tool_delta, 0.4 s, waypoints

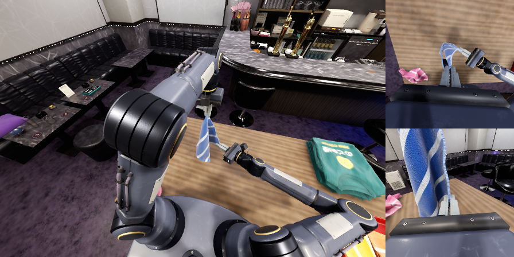R 147 627 408, -69 19 69, 71 0 71, 3. L 65 389 416, 8 100 1, 94 -8 -34, 3. Base. Camera 822, 0 76 65, 100 0 0

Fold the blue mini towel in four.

R502497471502482500497 L500487509492502531499 B500500500
